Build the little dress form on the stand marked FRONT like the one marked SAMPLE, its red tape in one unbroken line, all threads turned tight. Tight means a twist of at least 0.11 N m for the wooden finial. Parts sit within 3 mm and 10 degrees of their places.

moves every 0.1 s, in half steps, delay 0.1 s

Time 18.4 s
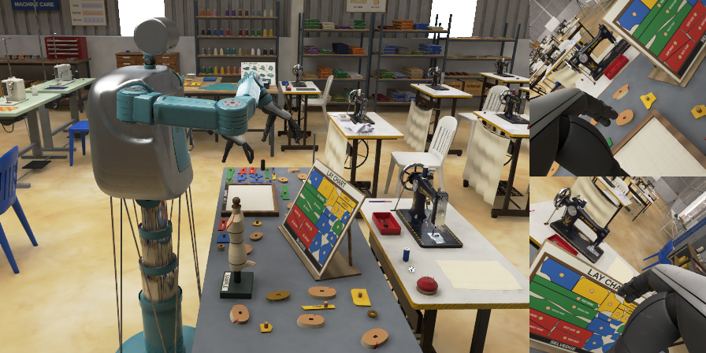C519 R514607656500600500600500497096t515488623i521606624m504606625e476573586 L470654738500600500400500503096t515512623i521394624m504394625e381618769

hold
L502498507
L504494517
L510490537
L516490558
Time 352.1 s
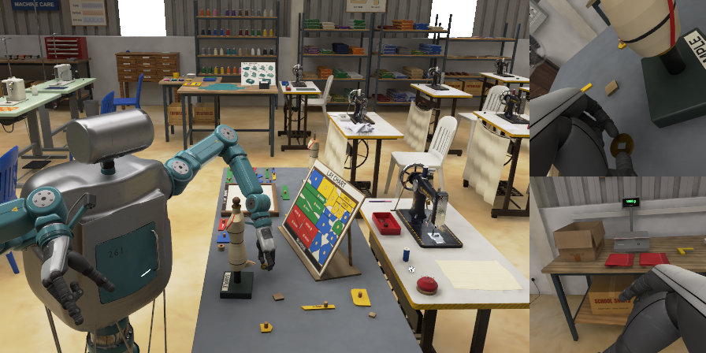C519 R423624430569570483480497402063t515494625i515600626m506544574e329609438 L502707603500600500459500591013t517473607i517434609m506456564e461613669

hold
L502504504
L503512505
L502518507
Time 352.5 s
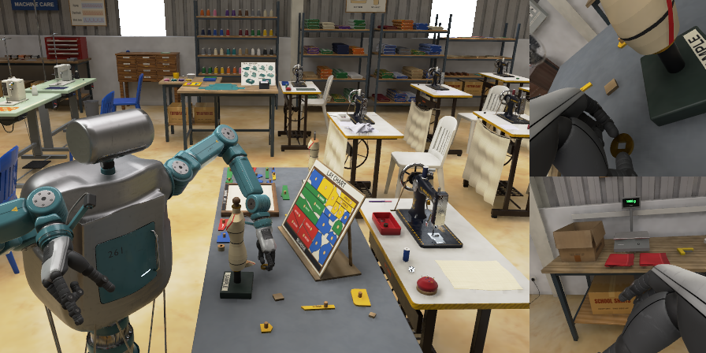C519 R423624430569570484480497402063t515494625i515600626m506544574e329609438 L502708604500600500459500591013t517473607i517434609m506456564e461613669

L502522507
L500524506
L500522503
L499516502
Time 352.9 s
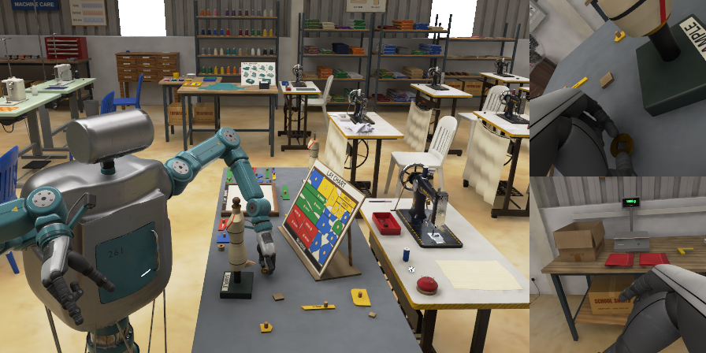C519 R423624430569570484480497402063t515494625i515600626m506544574e329609438 L502713605500600500459500591013t517473607i517434609m506456564e463615669

L500510500t500499499
Li500501500
L500502500t500501500i500499500
Lt500501500i500498500
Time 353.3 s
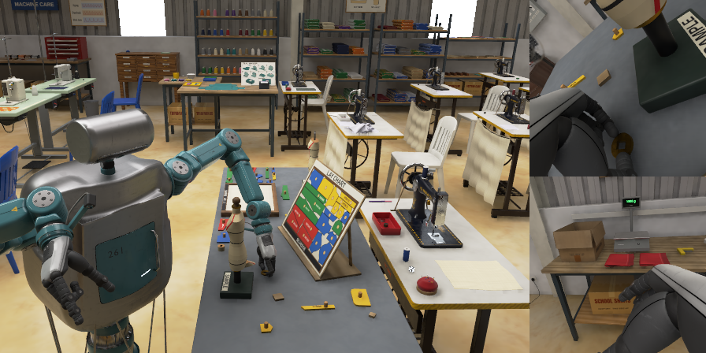C519 R423624430569570483480497402063t515494625i515600626m506544574e329609438 L502714605500600500459500591014t517473607i517434609m506456564e464616668

Lt500503500i500497500
Lt499503500i499497500
Lt499507500i499493499m500501504
Li499493499m500500506
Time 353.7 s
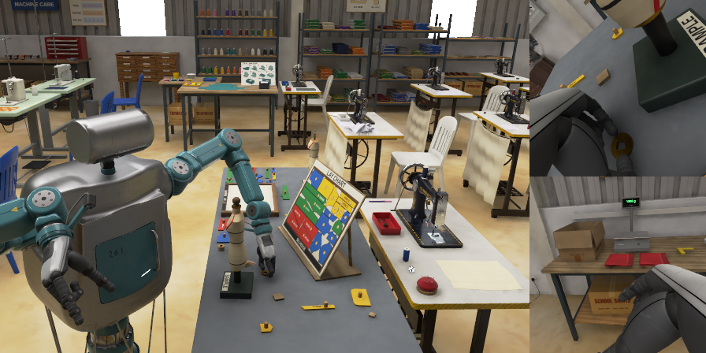C519 R423624430569570484480497402063t515494625i515600626m506544574e329609438 L502714605500600500459500591018t517477607i517430609m506456564e464616668

Lm500500506
Li500498500m500500506
hold
Lm500500503
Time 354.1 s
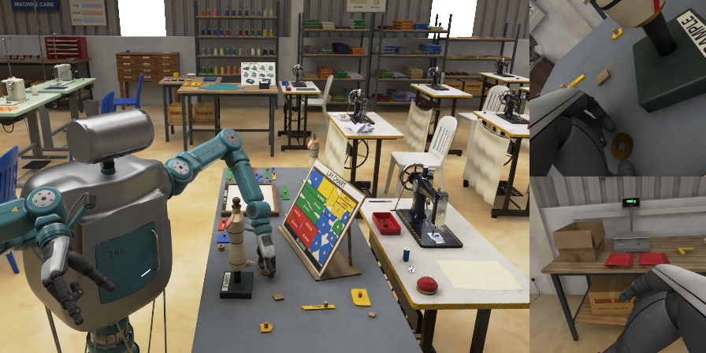C519 R423624430569570483480497402063t515494625i515600626m506544574e329609438 L502714605500600500459500591026t516482607i516424608m506456572e464616668

hold
hold
L500494500
L500484500
L500468500
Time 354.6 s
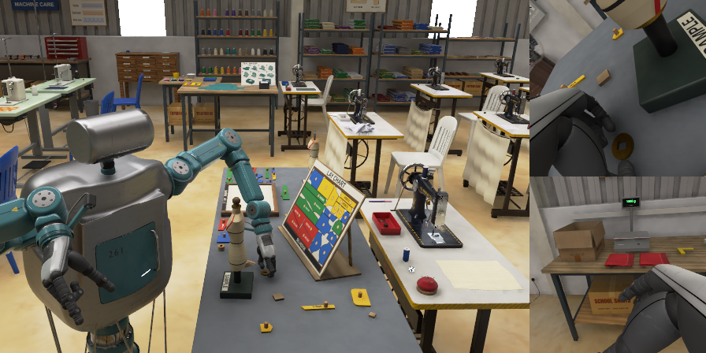C519 R423624430569570483480497402063t515494625i515600626m506544574e329609438 L502714605500600500459500591026t516482607i516424608m506456574e464616668

L500456500
L500454500
L498462499
L500478500
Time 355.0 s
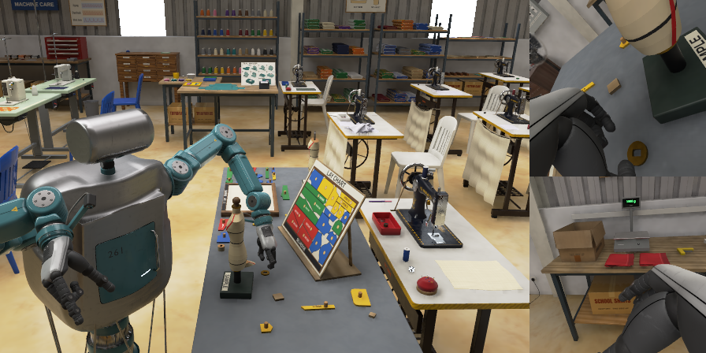C519 R423624430569570483480497402063t515494625i515600626m506544574e329609438 L502705605500600500459500591026t516482607i516424608m506456574e459612670

L500492500
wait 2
L501500498
L508498491497498503500e502514501
L521494476494494508500e511526499
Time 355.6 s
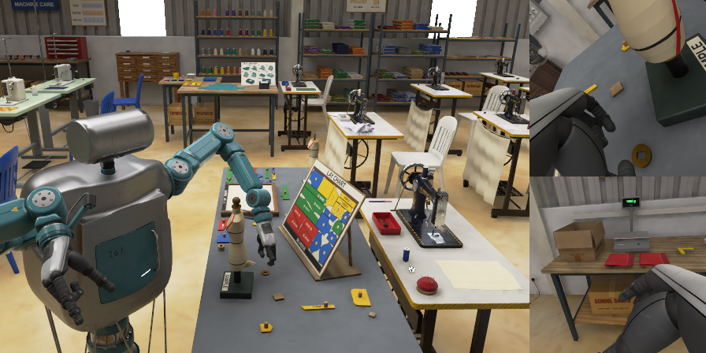C519 R423624430569570484480497402063t515494625i515600626m506544574e329609438 L502703605500600500459500591026t516482607i516424608m506456574e458611671

L535488459490490515500e526538494
L548476441486486522500e545540484
L557458420481484529500e559544474
L561436400477486533500e568546463
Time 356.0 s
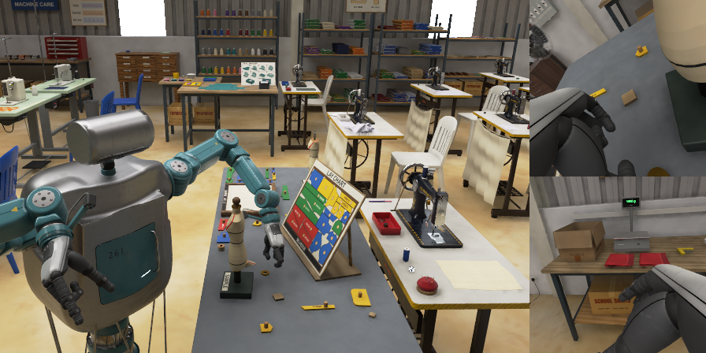C519 R423624430569570483480497402063t515494625i515600626m506544574e329610438 L508700596490599493453501588026t516482607i516424608m506456574e463618669

L560408386475490536500e574540450
L551380378473494540500
L535350375473498540500
L517328381475504539500e575490424
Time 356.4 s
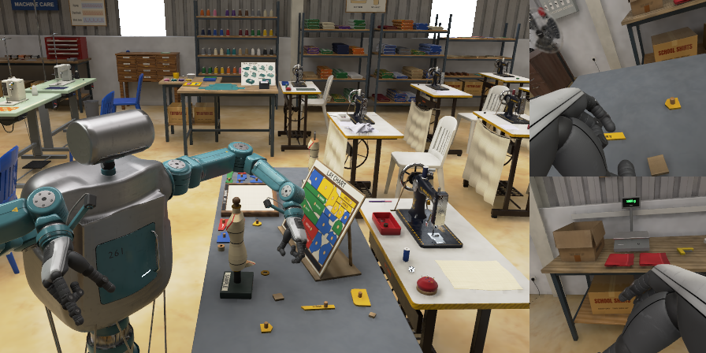C519 R423625430569570484480497402063t515494625i515600626m506544574e329610438 L520681572465590474446503584026t516482607i516424608m506456574e479626659

L500318395479510537500e566472419
L483316412483516533500e556458422
L469328432487518528500e541456430
L463348450489518522500e528456442
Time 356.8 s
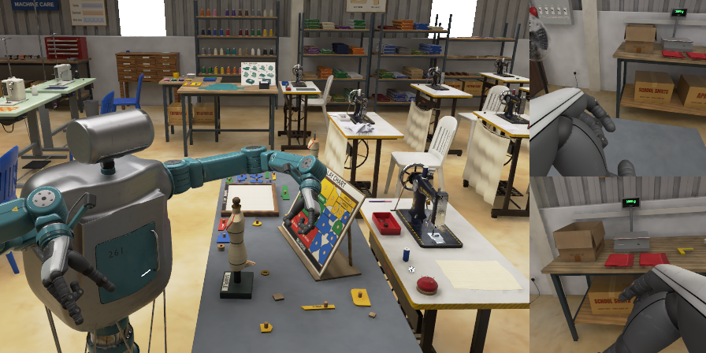C519 R423624430569570483480497402063t515494625i515600626m506544574e329610438 L519643549440572465451501587026t516482607i516424608m506456574e492622642

L463378469493516518500
L470416483495514512500
L482454490498508506500
L493482496
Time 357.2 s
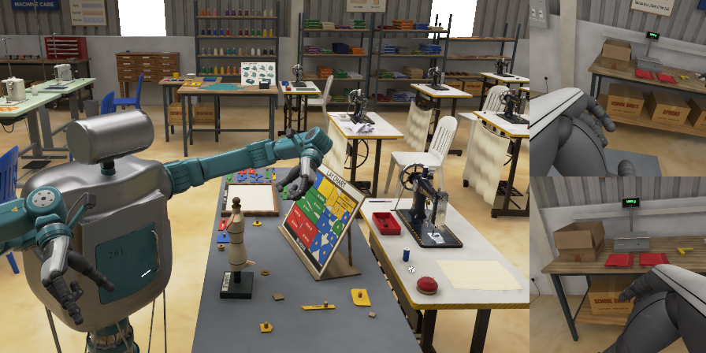C519 R423624430569570483480497402063t515494625i515600626m506544574e329610438 L511616542427562470461500592026t516482607i516424608m506456574e497614631

hold
hold
hold
hold
hold
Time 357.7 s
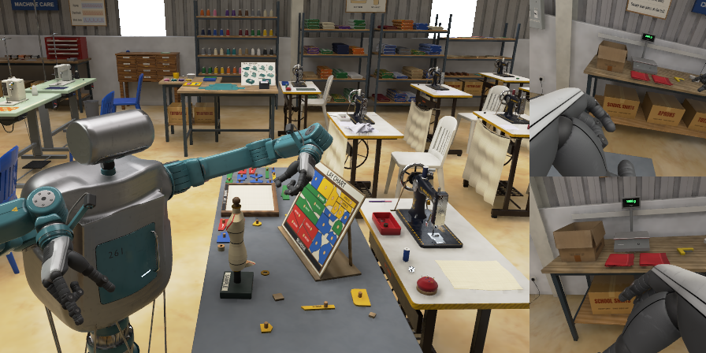C519 R423624430569570484480497402063t515494625i515600626m506544574e329610438 L510614541427561470463500593026t516482607i516424608m506456574e497613630

Lt500501501i499499502
Lt501505509i498492511
Lt502515516i498481516
Lt500524515i500475512
Lt497524507i501481504
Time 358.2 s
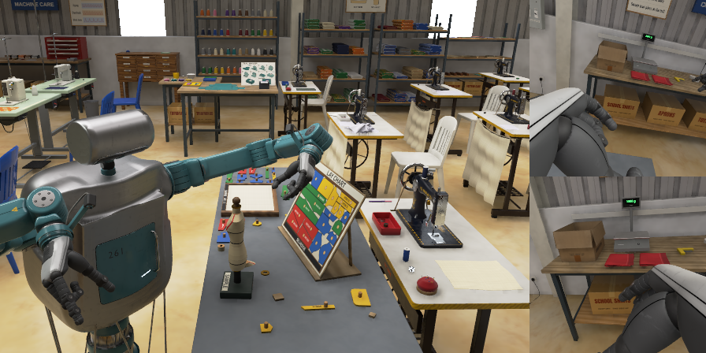C519 R423624430569570483480497402063t515494625i515600626m506544574e329610438 L510614541427561470463500593044t518492620i514409623m506456574e497613631

Lt499515501
Lt499506499
Lt500502499
hold
hold
